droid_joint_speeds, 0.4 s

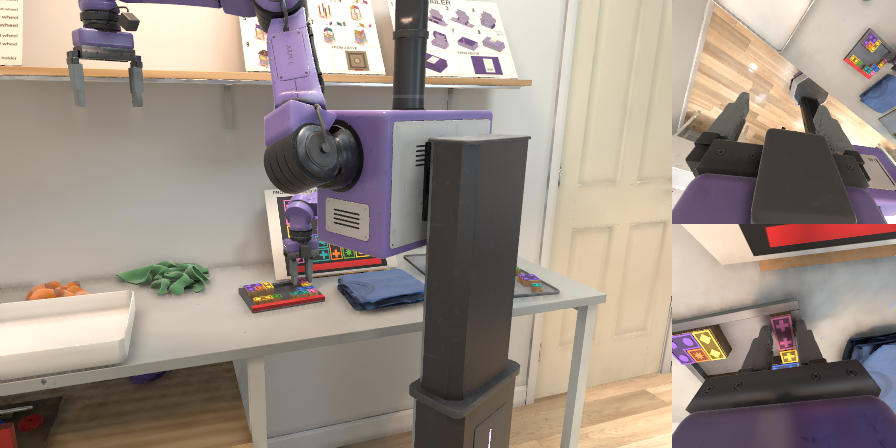R joints 70 30 83 82 50 85 52, 518 -118 31, 0 0 -100, -34 -94 0, 34. L joints 159 -16 -48 83 63 -114 -6, 442 408 539, 0 0 -100, 0 -100 0, 94. Torso joints 830. Base. Camera -539 753 526, 70 -67 -23, -69 -72 0

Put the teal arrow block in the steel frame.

[0.15, 0.21, -0.01, 0.31, 0.02, 0.12, -0.04, 0.63, 0.00, 0.00, 0.00, 0.00, 0.00, 0.00, 0.00, 0.00, 0.000, 0.000, 0.000, 0.000]
